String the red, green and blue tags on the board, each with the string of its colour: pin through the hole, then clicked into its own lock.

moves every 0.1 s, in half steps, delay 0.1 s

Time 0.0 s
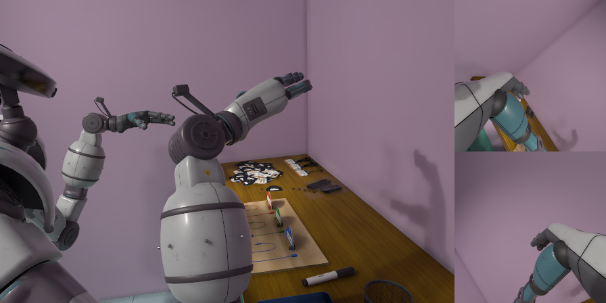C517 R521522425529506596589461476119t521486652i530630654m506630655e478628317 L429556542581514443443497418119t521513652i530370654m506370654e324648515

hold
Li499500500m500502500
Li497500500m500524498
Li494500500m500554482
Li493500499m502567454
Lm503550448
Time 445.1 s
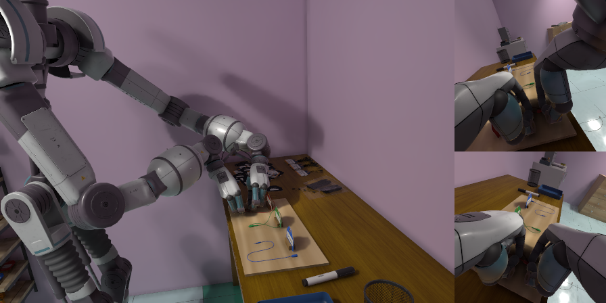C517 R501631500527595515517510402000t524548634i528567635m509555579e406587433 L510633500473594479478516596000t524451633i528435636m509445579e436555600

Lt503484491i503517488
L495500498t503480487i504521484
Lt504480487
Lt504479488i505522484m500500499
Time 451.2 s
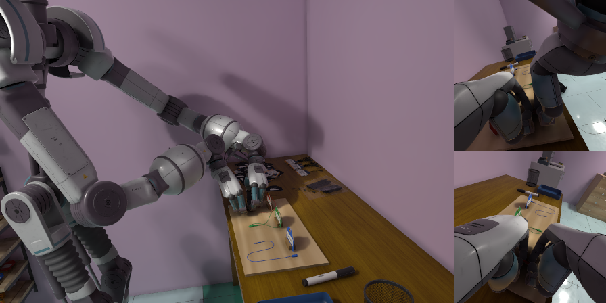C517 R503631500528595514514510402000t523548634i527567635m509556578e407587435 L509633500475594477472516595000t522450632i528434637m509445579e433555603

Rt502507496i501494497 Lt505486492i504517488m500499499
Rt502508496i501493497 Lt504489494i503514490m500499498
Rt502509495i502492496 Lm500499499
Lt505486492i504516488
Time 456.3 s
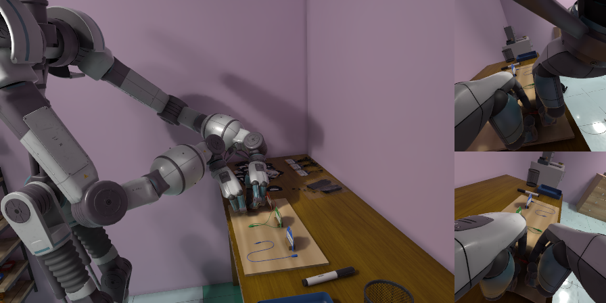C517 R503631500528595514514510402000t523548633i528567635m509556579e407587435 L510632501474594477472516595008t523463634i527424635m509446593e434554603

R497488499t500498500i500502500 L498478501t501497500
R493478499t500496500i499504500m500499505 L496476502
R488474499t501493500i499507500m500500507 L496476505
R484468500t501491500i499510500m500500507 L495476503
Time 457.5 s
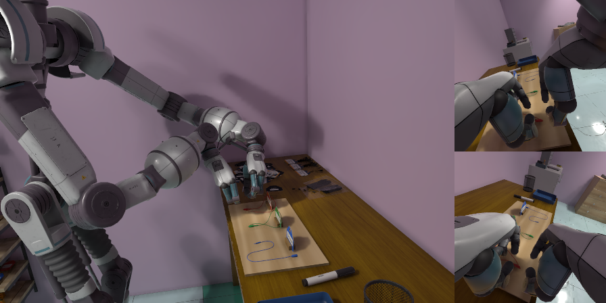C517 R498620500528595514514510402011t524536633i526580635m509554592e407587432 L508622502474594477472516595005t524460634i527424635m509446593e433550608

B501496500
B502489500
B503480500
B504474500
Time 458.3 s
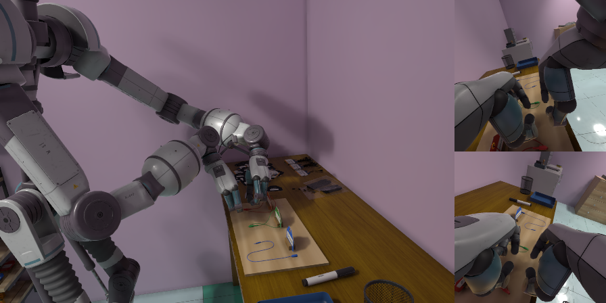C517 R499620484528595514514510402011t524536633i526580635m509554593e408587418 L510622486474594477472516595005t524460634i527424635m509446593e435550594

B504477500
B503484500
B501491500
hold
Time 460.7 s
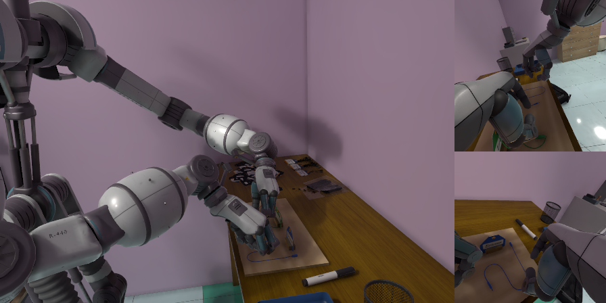C517 R510621425518597517574498433011t524536633i526580635m509554593e401570348 L512624462473594477472515595005t524460634i527424635m509446593e441553573

R529494496495462498500e515464465 L502504483504500503500
R528496497495462498500 L500508482504502503500
R529494498495462498500 L500506484504502503500
R530494500496462500500 L500506484504500503500
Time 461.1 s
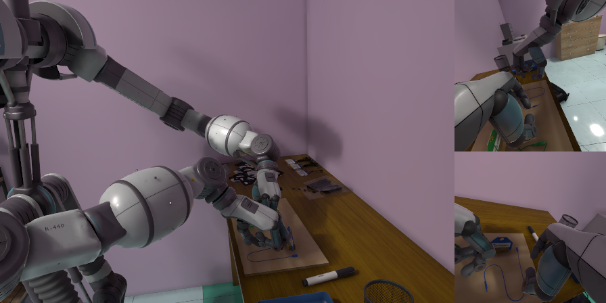C517 R516620424514598516590494457011t524536633i526580635m509554593e405562340 L512625458471594480472511595005t524460634i527424635m509446593e443553569

R530494502496464500500 L499508485505500504500
R531498504495464498500 L500508482
R534500504496462497500e528466485 L500506482504500503500
R536500508496462500500e535464488 L500506484504500503500
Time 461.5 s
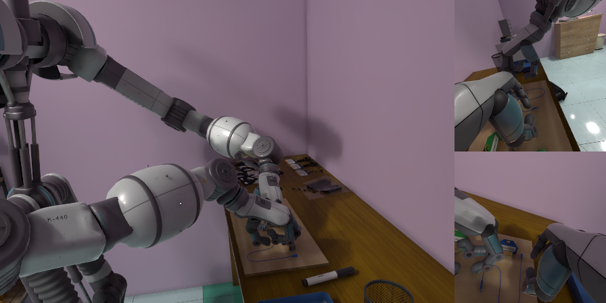C517 R522619424511598514598492483011t524536633i526580635m509554593e409556337 L512626455469593483472508596005t524460634i527424635m509446593e446553565

R538502512496462500500e537466494 L500506484504502503500
R536506512495464498500e537470501 L500508484504502503500
R531518511497470499500 L499508485504500503500
R524524507497476499500 L500504487502500504500
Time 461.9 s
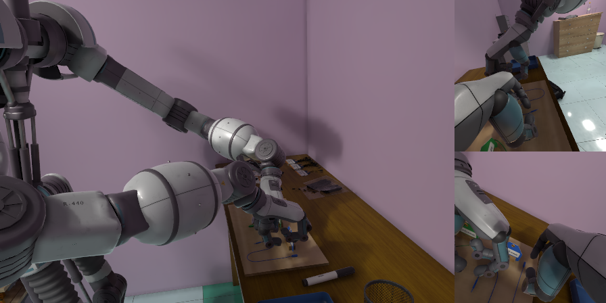C517 R529620426508599512599491507011t524536633i526580635m509554593e417549335 L512628452466593485473505596005t524460634i527424635m509446593e448553561

R512532505 L497506490
R504528503500496500500 L499502494501500502500
R501516502
hold
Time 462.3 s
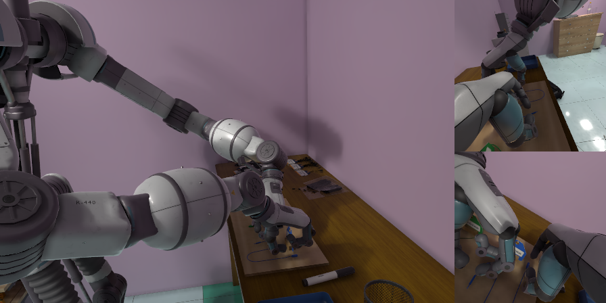C517 R532626427506599511598492518011t524536633i526580635m509554593e420548337 L512628449464592486472504596005t524460634i527424635m509446593e449554558

hold
L500502500
hold
hold
hold
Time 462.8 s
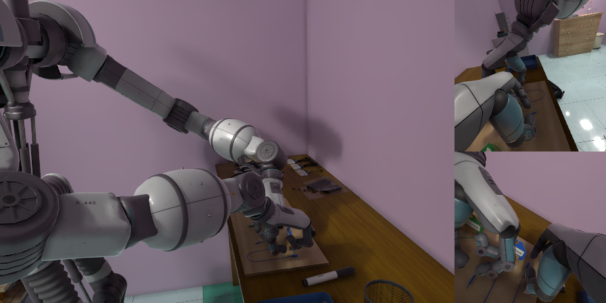C517 R532626427507599512598491518011t524536633i526580635m509554593e420548338 L512628449465593486472504596005t524460634i527424635m509446593e449554558

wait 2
R504506503 L501504497500492500500
R508514502 L500510496500484500500
R510520502500502500500 L497516495500476500500
R509520500 L496520493500470500500e484508525
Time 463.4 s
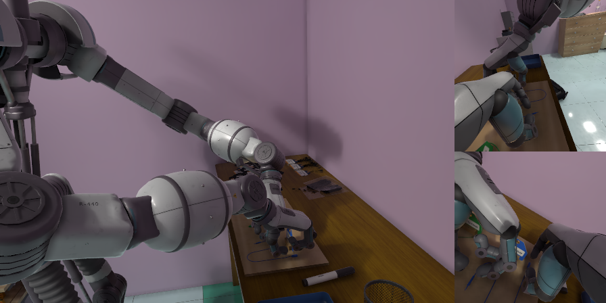C517 R533628428506599512598492518011t524536633i526580635m509554593e421549339 L512630449466592484465503594005t524460634i527424635m509446593e448554559

R504516500 L498520492500478500500
R502514499 L500516496
R502510499 L501512497499498498500
R500508500 L499510498
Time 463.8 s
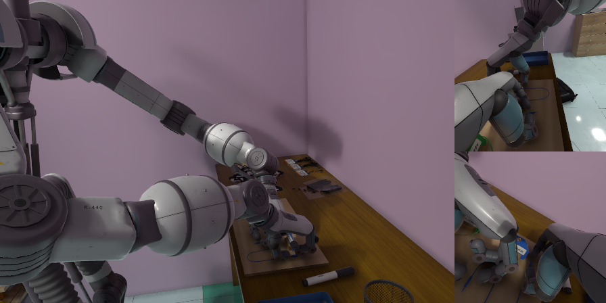C517 R534631428507599512598491517011t524536633i526580635m509554593e421551340 L512633447468592480454503589005t524460634i527424635m509446593e445556562

L498510501
R500504500 Lt499500500
hold
hold
Rt500500501i500498500 L497508499i500502500
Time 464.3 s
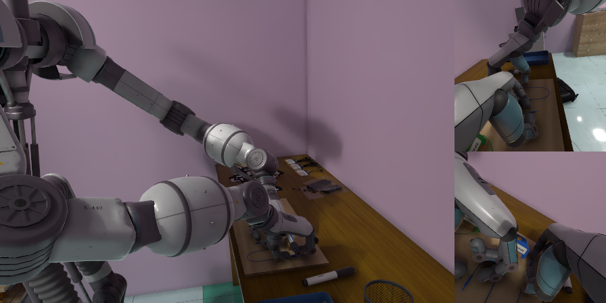C517 R534631428507599512598491517010t524537633i526580635m509554593e421551341 L512634447468593480453503588004t525459632i527424635m509446593e445556562

Rt500504500i500495500 Lt499497501i500505500
hold
Ri500495500 Li501505500
Rt500502501i501495500 L498508496t499498501i500505500
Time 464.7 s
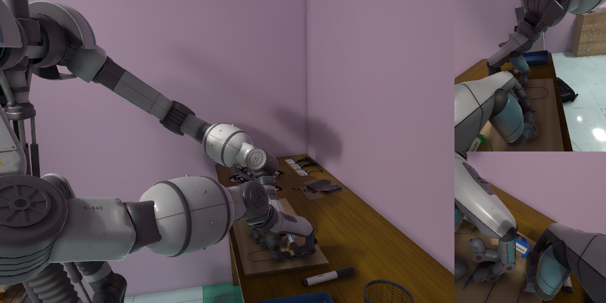C517 R534632428506599512598492517005t524540632i526576635m509554593e421551341 L512634448468593480453503588000t525457632i527428635m509446593e445556562

Rt500502501i501495500 Lt499498501i500505500
Rt500502501i501495500 Lt499498501i500505500
Rt500499500i500499499 Lt499497501
Rt500503499i500496498m500500499 Li500502500
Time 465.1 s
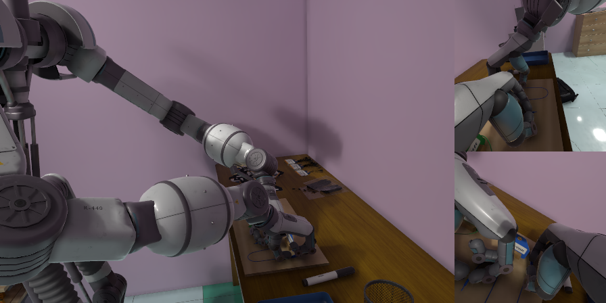C517 R534631428507599512598491517002t524540634i527572636m509554593e421551341 L512634447468593480453503588000t525455632i528434636m509446593e445556562

R500504500t501506498i501493497m500499496 L500506500t499497501
R497500499t501508497i502492496 L500502500t499497501
R490498498500502500500m500500496 L501494502t499497501
R473496496500510500500i501492496m500500496 L503482505500502500500t499496501
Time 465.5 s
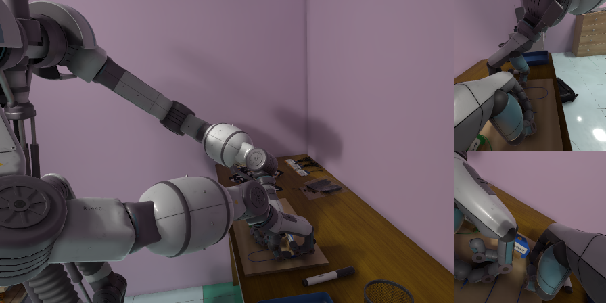C517 R534631428507599512598491517001t524541633i527572636m509554590e421551341 L512634447468593480453503588000t525452633i528434636m509446593e445556562

R458496493500516500500t500505498i500494497m500500496 L504470507500506500500t500500499i500502499
R458496493500516500500t500504499m500500496e466512487 L507462510503516501500t501497498i501506497m500500498
R466498496500514500500t500505498m500500496e475508491 L510460510505528502500t501495496i502508495m500501496
R483502498t500506498i501493497m500500496 L512464510505528502500t501493497i502508495
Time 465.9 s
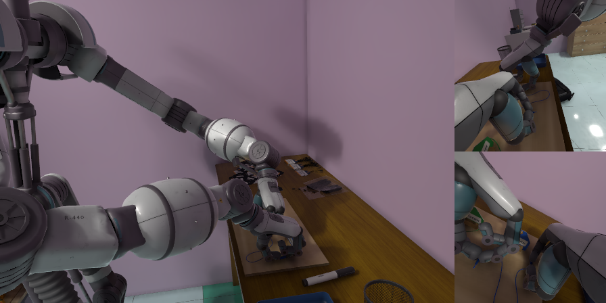C517 R526630426508599511599491507001t524541633i527572636m509554584e414554338 L513627450467593484461502592000t524452633i528435636m509446592e447554563

Rt500504498i501495498m500500496 L511476508504522503500m500500496
Rm500501498 L506490506m500500496
L503494501m500500496
Rm500501501 Lm500500496
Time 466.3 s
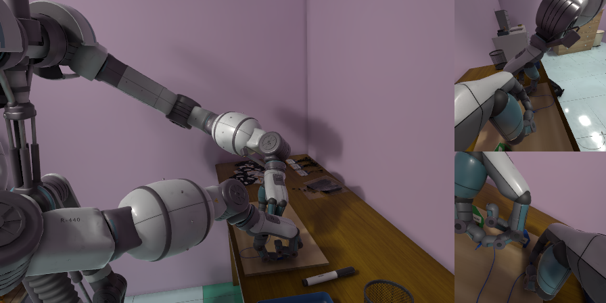C517 R525631426508599511600491505001t524541633i527571636m509554580e413554338 L514623451464593490473500596000t524451633i529435636m509446587e452550560

Lm500500496
hold
Lm500500496
hold
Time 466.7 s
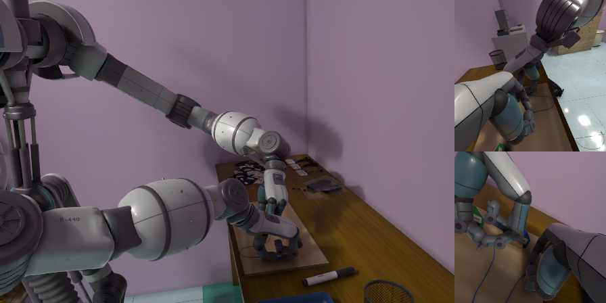C517 R525631426508599511600491505002t524541633i527571636m509555581e413554338 L514622451464593490473500596000t524451633i529435636m509446583e452550560

R498502501 L498502501
Lm500498498
hold
hold
